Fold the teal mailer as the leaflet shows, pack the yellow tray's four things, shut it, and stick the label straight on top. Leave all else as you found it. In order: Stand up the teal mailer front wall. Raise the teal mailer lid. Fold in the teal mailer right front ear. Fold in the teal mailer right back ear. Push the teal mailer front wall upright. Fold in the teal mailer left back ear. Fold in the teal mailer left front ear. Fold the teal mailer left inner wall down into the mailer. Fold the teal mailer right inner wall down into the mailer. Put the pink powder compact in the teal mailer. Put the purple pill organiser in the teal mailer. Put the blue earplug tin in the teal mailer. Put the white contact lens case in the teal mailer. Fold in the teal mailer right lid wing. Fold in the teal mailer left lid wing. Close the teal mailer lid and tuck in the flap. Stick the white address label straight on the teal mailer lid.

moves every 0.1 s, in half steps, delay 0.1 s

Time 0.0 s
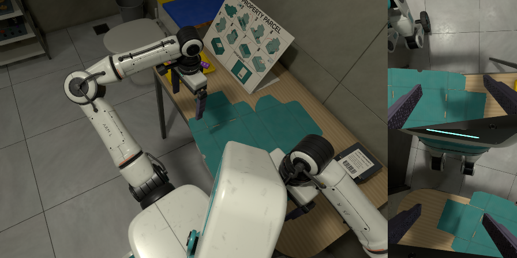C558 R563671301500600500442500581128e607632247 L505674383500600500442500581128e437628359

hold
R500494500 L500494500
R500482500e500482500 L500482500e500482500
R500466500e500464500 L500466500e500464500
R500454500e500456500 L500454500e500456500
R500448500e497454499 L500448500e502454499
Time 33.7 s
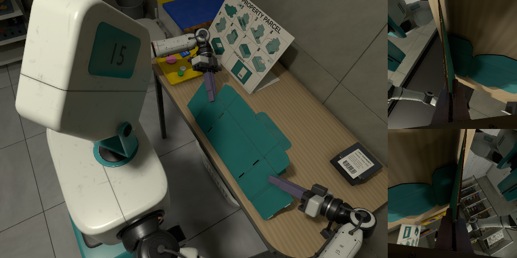C558 R576695325433542561428443460003e561666237 L532695403517542411572557540003e448673439

R511514509491502518500 L513514506490498517500
L506506501496498505500
hold
hold
R492490498510500486500 L493490493507498486500
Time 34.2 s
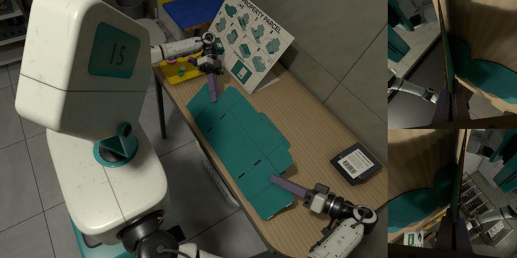C558 R578697326428538559435433464003e563667246 L534697405512538408565567536003e457673436

R483480492518500473500 L485480488514498471500
R476476490521500467500 L479476487517498464500
R479478490519500468500 L479478487515500466500
R479482490520500469500 L481480486515500468500
R476484490520500469500 L478482486517500467500
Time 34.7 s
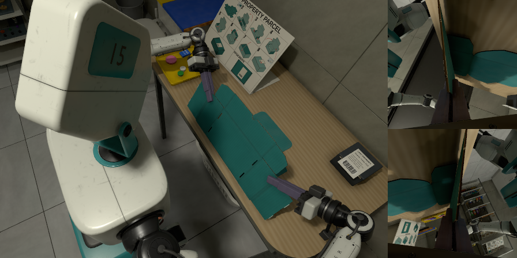C558 R573692323441547566419462455003e557664228 L528692401525547415580538546003e439672441

R475486488520500469500 L476486485517500467500
R474488486518500469500 L474490483515500468500
R472492487519500471500 L474494483515500468500
R472496487520500469500 L474494483517502467500
R472498487520500469500 L474498483517502467500
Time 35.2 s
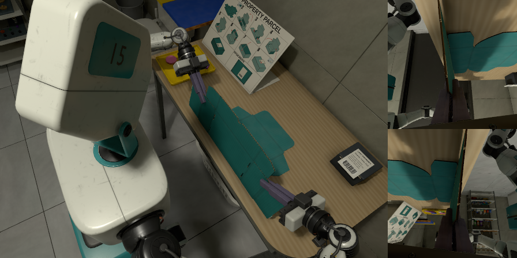C558 R566690319455551573413493451003e549662214 L522690398540551424587507550003e424669442

R472500487519498471500 L474502483515500468500
R472504487519498471500 L474504483515500468500
R472508487520500469500 L476506485517502467500
R475510488519500468500 L476510485517502467500
R475512488518498469500 L476514485517500467500
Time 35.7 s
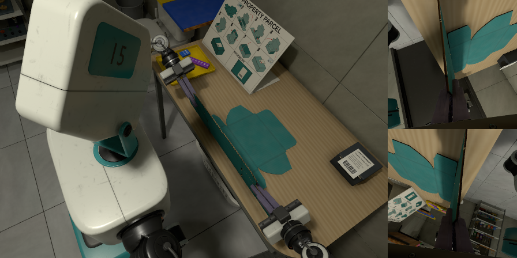C558 R559691315471548583416529454003e536655200 L515691394555549432583471547003e404661439

R475518488518498469500 L477516484515500468500
R476520490519500471500 L478518486518502469500
R476522490518498469500 L478522486518502469500
R479524490518498469500 L479524487517502467500
R480528492519500468500 L483528490517500467500
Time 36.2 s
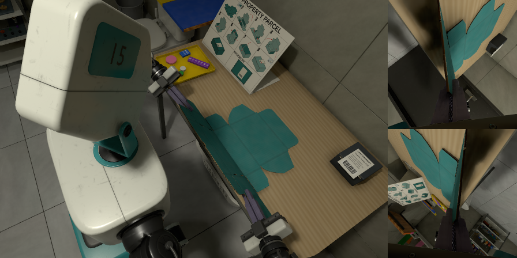C558 R553697311486539591432563462003e522645192 L508697390570539440567437538003e391644433

R483530492519498468500 L484530491518500469500
R484530494519498468500 L487532492518500469500
R487532494518498466500 L488534493519500468500
R488534496518498466500 L490536492519500468500
R491536497519498468500 L491536494519500468500
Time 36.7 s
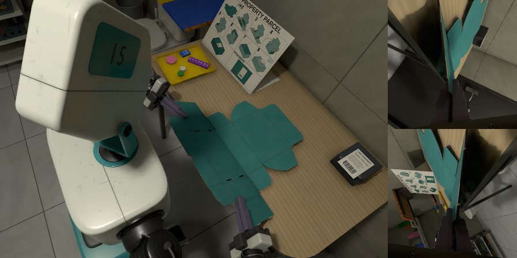C558 R549706309496525597456586475003e520646190 L504705388580525446544414525003e389646432

R494538499519498468500 L495538496519502468500
R496540501518498466500 L499540498519502468500
R498540501518498466500 L502542499518502466500
R501540502518498466500 L503542498518502466500
R503542505518498466500 L504544499519500468500
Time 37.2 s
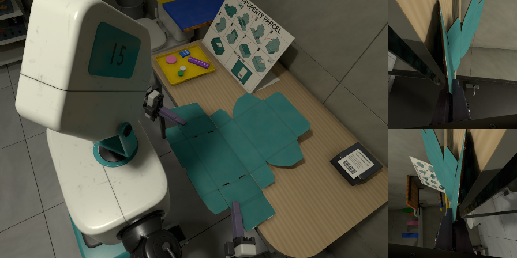C558 R548715309501510600482598490003e526653193 L504715388585510449517402510003e393654435

R503542505516498470500 L506540501517500472500
R502526503509498482500 L506526501510502483500
L504510499504502495500
hold
R499500503500498500500
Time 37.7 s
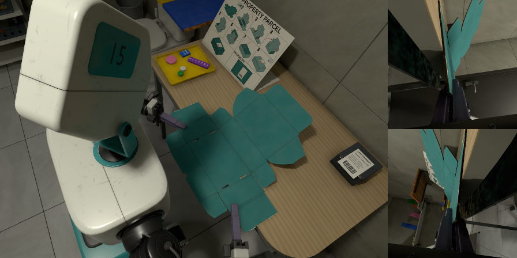C558 R549722309502500600500600500003e535661200 L504722388586499450499400500003e400665437

hold
hold
R498500501500498500523 L501502497501502502523
hold
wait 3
L500500500500500500500
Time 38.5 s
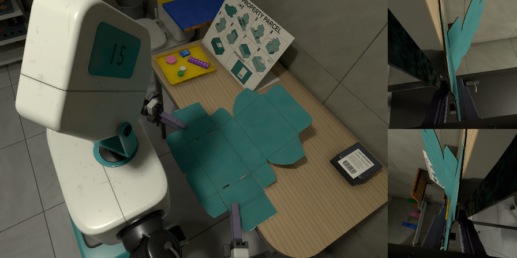C558 R549722309501500600500600500026e535661200 L505722388586500449500400500026e400665437

R496500501 L494500502
R474500501500502500500 L463500506
R450500500 L428498512
R440500500500504500500 L418492514
R441500499 L427482513
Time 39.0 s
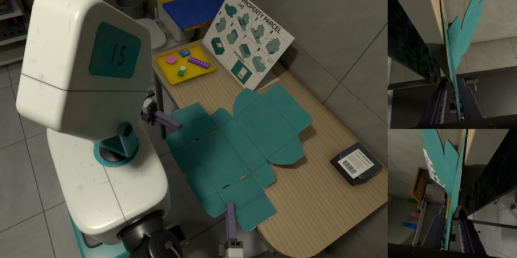C558 R543722309502500600500600500026e534661199 L496722389586500449500400500026e396661436

R442500500500502500500 L458452513
R445500501500502500500 L489426512
R465500502 L503414512
R488500501 L505418511e467446472
L503450508
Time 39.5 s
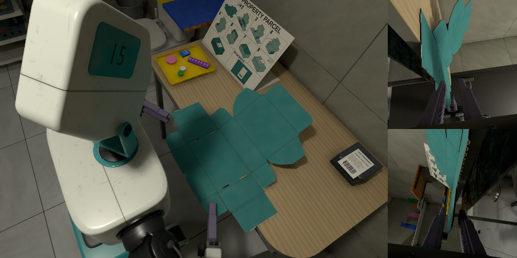C558 R529722309505500600500600500026e532662198 L487705393586501449501400499026e385641429

hold
hold
hold
R500500500500500500474
hold
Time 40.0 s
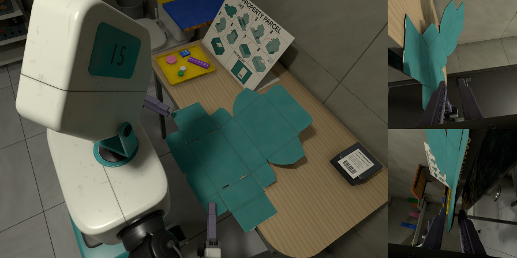C558 R529722309504500600500600500026e532661198 L487701394586500449500400500026e384640429

hold
hold
hold
hold
hold
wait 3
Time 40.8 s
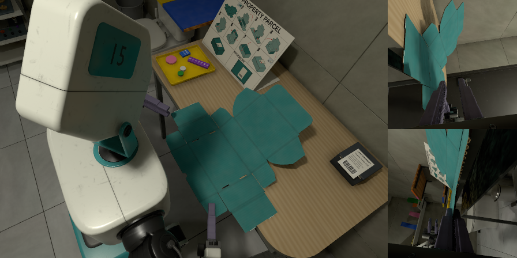C558 R529722309505500600500600500002e532662198 L487701394586500449500400500026e384640429

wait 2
R500494500493500514500 L528476517509506489540
R501488502483500528500 L557452534519512478540
R503486501481500532500 L567446539522516476540
R503488501482502534500 L568450536522516476540
R504490502482502534500 L574460535521514474540
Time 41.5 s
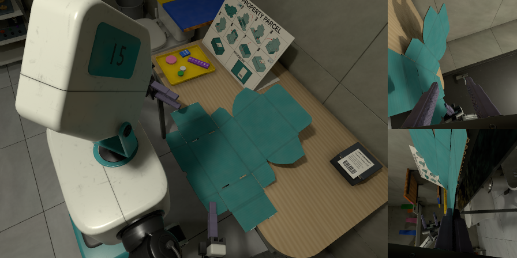C558 R529719310503512599481598489002e528655194 L499691400580495440484402487066e387645431

R506488501481502532500e466472482 L583474534521512474540
R506488501480500535500e468474485 L590488534519512475540
R507490503480502535500 L595498530520512477521
R508492504480502535500 L596504527520512477500
R509492503480502535500 L596504527520512477500
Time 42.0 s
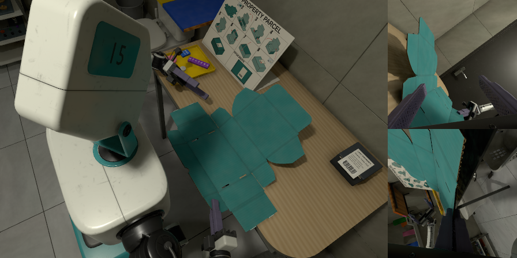C558 R530716310497529596453584473003e520647191 L523687410569490428458414472110e406663440

R509490503480502535500 L597506529520512477500e624540506
R508492504480502535500 L594506529520512477500e632530496
R508494504482502531500 L584504525520510479500
R508496504485502527500 L575506522517508482500
R508496504485502527500 L565506511513506484500
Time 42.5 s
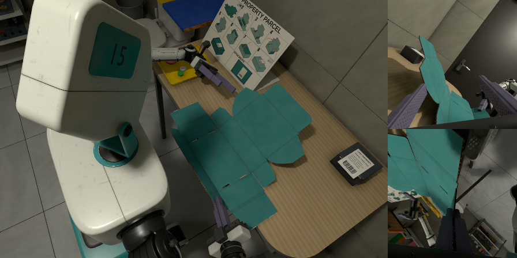C558 R533713311486542590432562461003e522642192 L547688417557491418437431464110e441674440

R508496504484502530500 L555504478509504492500
R508494504483502533500 L545502448
R509494506482502534500 L539504436502498499500
R510496508481500537500 L538504434
R512498507481500537500 L535504433
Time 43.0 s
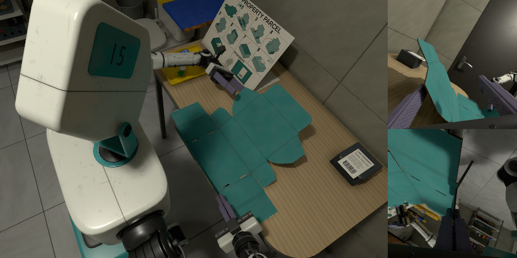C558 R535712313474550582418534453002e527644194 L561689406554492416432437462110e458676434

R512498507480502535500 L531504438
R512500507482502534500 L519502463
R513500508482502534500
R511500509482502534500
R511500509482502534500
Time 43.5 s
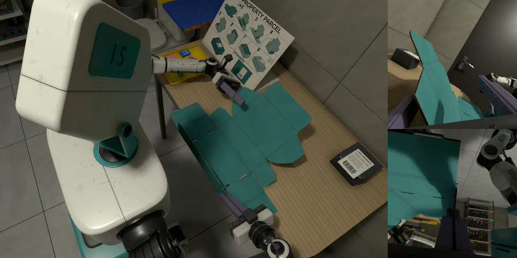C558 R539711315457553573413497451002e533661199 L567689396554492417432437462110e459678433

R512502507482502534500
R512504507483502533500
R510506508483502533500
R510506508482500534500
R512506507482500534500
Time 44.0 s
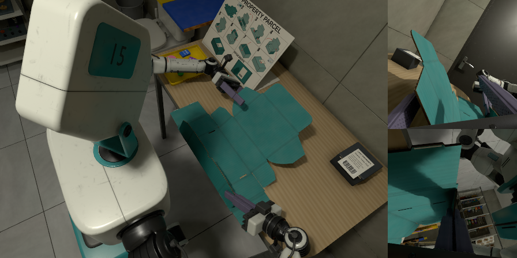C558 R542712317441549564420462454002e541675209 L567689396555492417432437462110e459678433

R512508507482502531500
R512508507482502531500
R509508506484502530500
R505504504491502518500
hold
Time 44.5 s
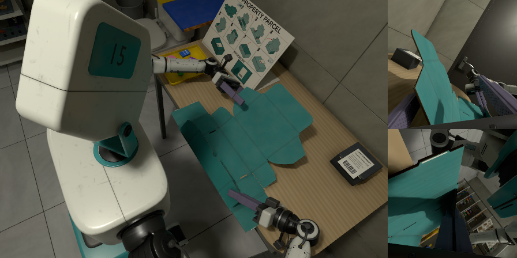C558 R545714318428540556435433464002e547683221 L567689396555492417432437462110e459678433

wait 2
L500500500500500500460
L500500500500500500460
L500500500500500500460
L500500500500500500460
L500500500500500500460
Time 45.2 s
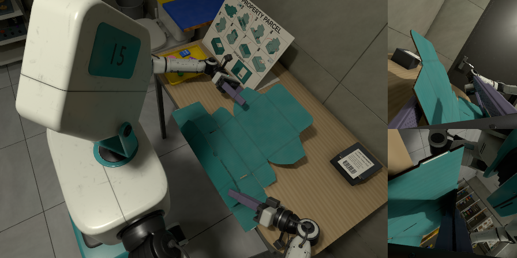C558 R544714318428540556435433464002e547683221 L567689396554492417432437462078e459678433

L500500500500500500460
L500500500500500500460
L500500500500500500460
L500500500500500500460
L500500500500500500472
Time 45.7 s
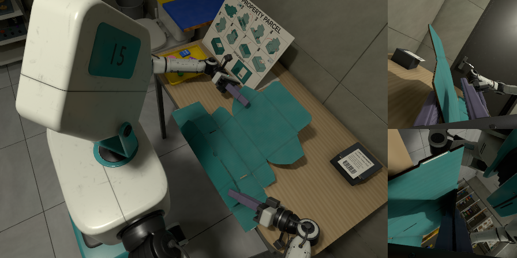C558 R544714318428540556435433464002e547683221 L567689396554492417432437462029e459678433

hold
hold
hold
hold
R507496503508500487500 L503494501503500493500
R511494505517500474500 L503488501507500486500e507490500
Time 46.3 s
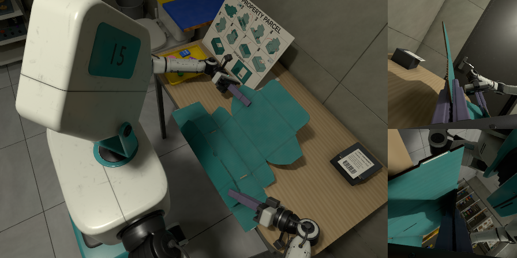C558 R545714318428541557434435463002e547683221 L567689396554492417432438462003e459678433

R512492507518500469500 L503484501510500483500e506490501
R513492508518502469500 L502484503509500484500e504496499
R512494507516500470500 L501486502509500484500
R512494507519500471500 L500486500509500484500
R511496505518500469500 L500488500509500484500
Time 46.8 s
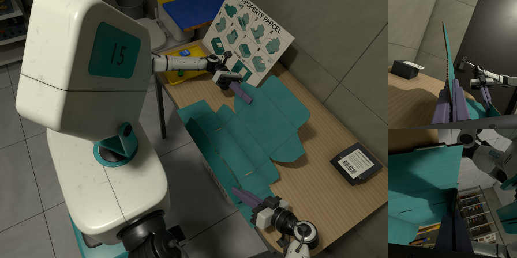C558 R548712320442550564419464454002e545679215 L567685397553491416424452457003e460677433

R512496507518500469500 L500490500508500483500
R511498505516500470500 L500490500508502483500
R511498505517500472500 L502490499509502484500
R511498505518500469500 L501490497509500484500
R509498506518500469500 L499492498510500483500
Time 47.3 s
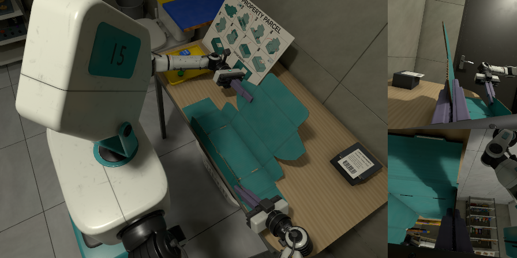C558 R551711322458553573413498451002e541675209 L568682397551490415417469454003e462677432

R509500506518500469500 L497494499509500484500
R511502505518500469500 L500496500509500484500
R512504507516500470500 L499496498509500484500
R512504507516500470500 L499496498509500484500
R512504507518500469500 L499498498509500484500
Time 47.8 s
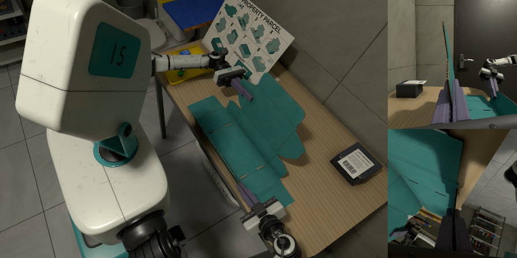C558 R554712323473550582418532453002e536671203 L567680397550490414414486451003e463677432

R511504505516500470500 L499498498509500484500
R507502503509500482500
hold
L500500500500500500500
hold
R500500500500502500540
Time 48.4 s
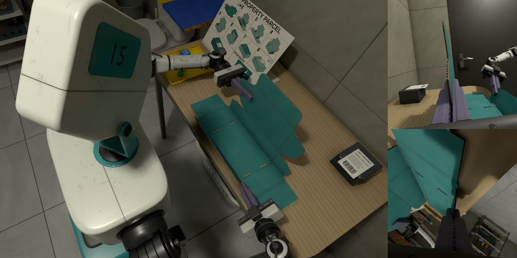C558 R555713324481547587425550457002e533668200 L567680396549489414413496451003e463677431

R500500500502502499540
R500500500502500499540
R501500502500500500540
R501500502500500500536
R500500500
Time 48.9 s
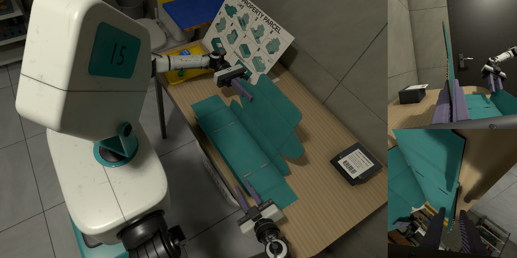C558 R556713324482546587425550458040e533668200 L567680396549489414413496451003e463677431

hold
hold
R503502498
R523502487
R544502480501500502500
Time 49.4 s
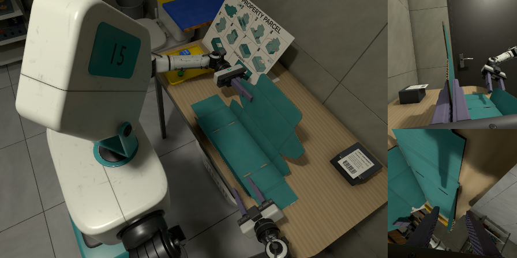C558 R556713324482546587425551458055e533668200 L567680396549489414413496451003e463677431

R553496489
R551484507
R541478525
R532474541
R518476553
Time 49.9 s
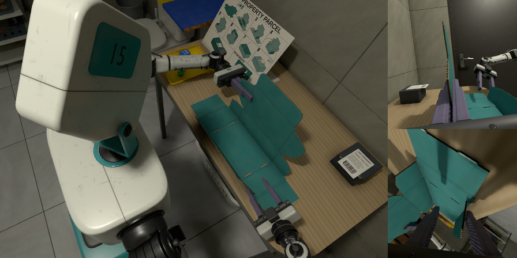C558 R568710324481546587425550458055e537674205 L567680397550489414413496451003e463677431

R503482558
R489488558
R475496553
R460504541
R449512527
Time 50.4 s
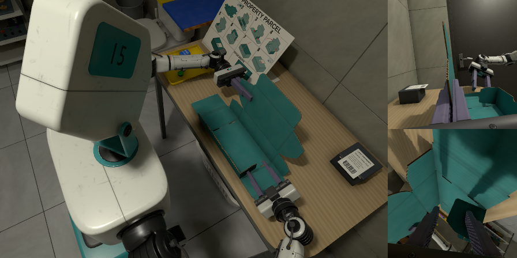C558 R568706339481546587425550457055e543681215 L567680397549489413413496451003e463677431

R446524510 L501500497
R451532499
R471522496
R490508499
hold
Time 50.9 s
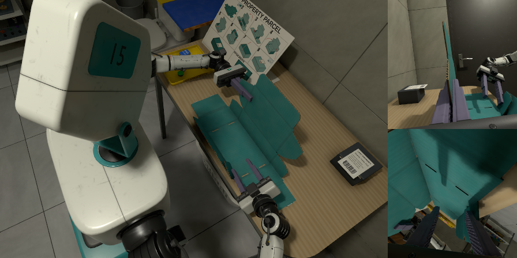C558 R556711342482545587424550458054e541682213 L567680396549489413413496452003e463677431

R504500499
R529484500
R558468497
R568472479
R564484459
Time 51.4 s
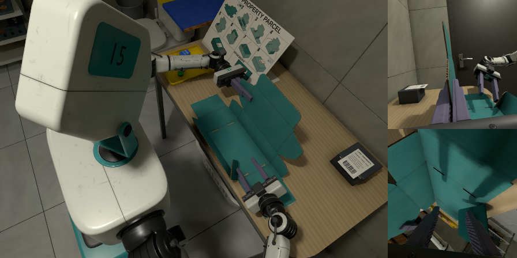C558 R564707341482545587424550458055e543681215 L567680396549489413413496451003e463677431

R557492442
R550498435 L500500500502500499500
R547500434
R544502439
R526502463
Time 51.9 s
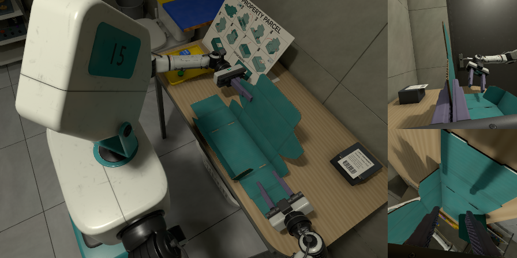C558 R578706326482545587424550458055e541677211 L567680396549489413413496451003e463677431

R508500487
hold
hold
R508504504501494487460
R517508508504488473460
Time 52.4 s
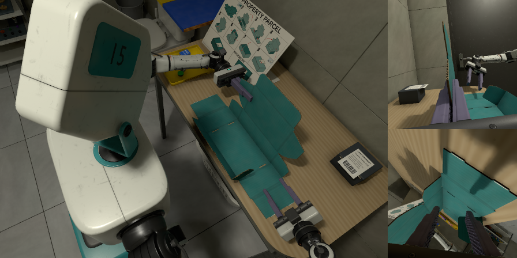C558 R581706321482546587425551458055e541677210 L567680396549489413413496451003e463677431

R520508508506486469460
R519506507507486471500
R519506507506486469500
R520508508506486469464
R520508508507488471500
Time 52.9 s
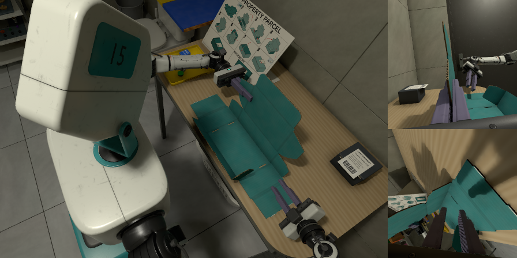C558 R586708323483546587447570453015e542681214 L567680396549489413413496451003e463677431

R519506507507488471500
R519506507506486469500
R521506505506486469500
R519508507506486469500
R520508508506488469500
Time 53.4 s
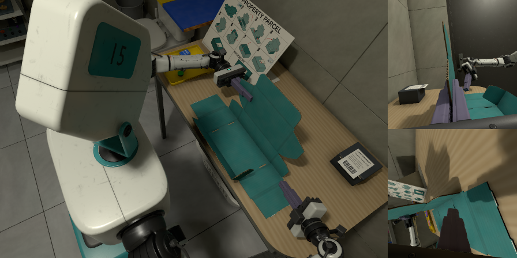C558 R592710325484544588479586453000e545685220 L567680396549489413413496451003e463677431

R520506508507488471500
R519506507507486471500
R522508507506486469500
R523508509507486467500
R523506509506486469500
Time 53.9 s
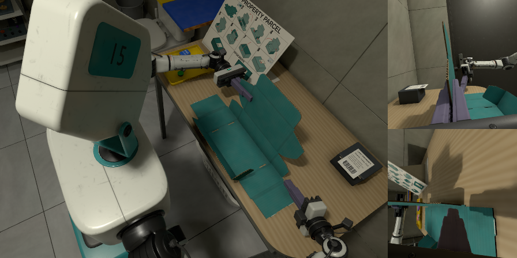C558 R597712328485543589508590458000e546688225 L567680396549489413413496451003e463677431

R523506513505488472500
R538504532504492481500
R542502549501496490500
R501500545 L501500502
R456500527
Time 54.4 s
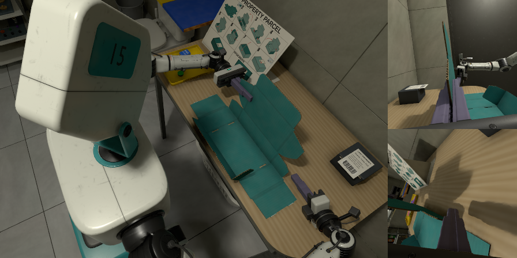C558 R606713335485542589532588464000e552689237 L567680396549490413413496451003e463677431

R432500507
R424498498e463514448
R423498511
R430498532
R446500553
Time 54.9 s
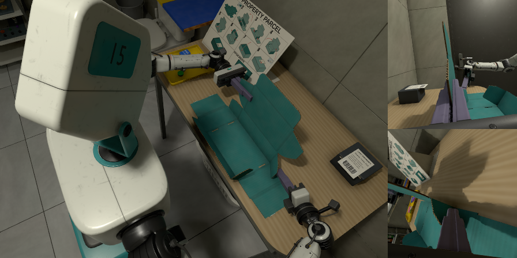C558 R587712340486543589532587463000e544693226 L567680396549490413413496452003e463677431

R464500568
R495500571
R519500564
R518500541
R507500514502500499500
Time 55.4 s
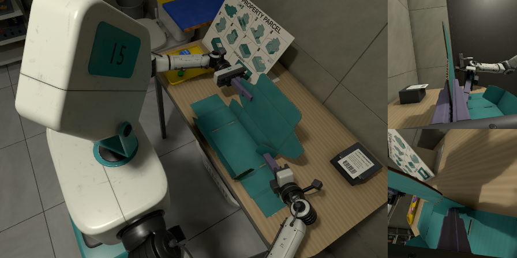C558 R583713357485543589532587463000e548695238 L567680397550490414413497450003e463677431

R504500499
R502500492
R493498457
R485494421
R506488405
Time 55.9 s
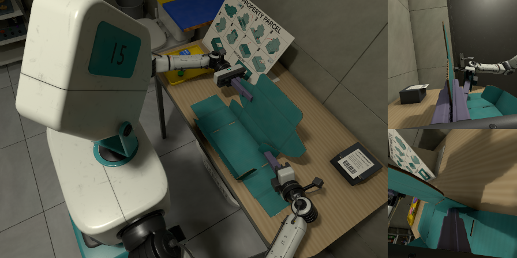C558 R583712354485542589532588464000e547695235 L567680397549489414413497451003e463677431

R527486412
R523490448
R508496483
hold
hold
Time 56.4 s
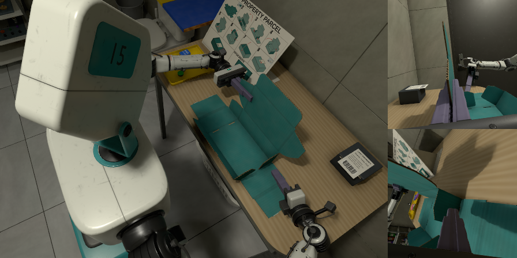C558 R586710336486542590532588464000e543691223 L567680396549489413413496451003e463677431

hold
hold
R502488499492506488540
R501474497484510477540
R499466496481512472540
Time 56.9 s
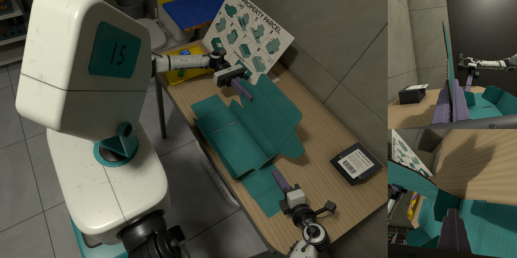C558 R587709336489545589535585461000e543689222 L567680396549489414413496451003e463677431

R501466497481514472540
R501468497481514472540
R498472497481512472540
R494476499482512473540
R492480503482512473524
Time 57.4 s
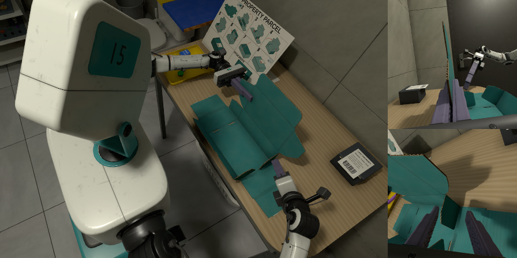C558 R586700335514560579550565442066e546679217 L567680396549489414413496451003e463677431

R490486507481512472500
R487490509481512472500
R483496511482512473500
R480500513482514473500
R480502516481514472500
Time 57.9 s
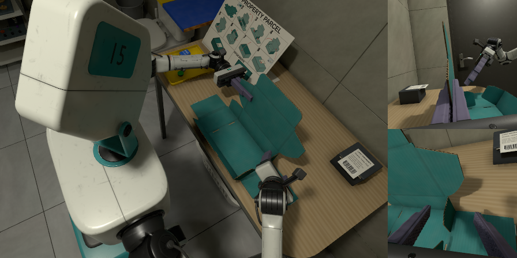C558 R583696337539566564556539427090e550679223 L567680396549489414413496451003e463677431

R480502516481512472500
R477502516481512472500
R477504516481514472500
R477518513484512477500e517506568
R477536508488508482500e523472542
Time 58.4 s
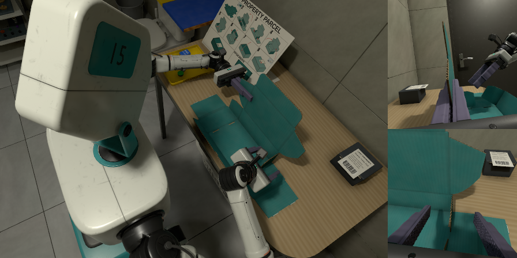C558 R576698342566560545551507415090e557685248 L567680396549489414413496451003e463677431

R481552501492504488500e530438516
R488564496e531414503
R492572496e529400512
R496572498e527392533
R499550496499500503500e516424528
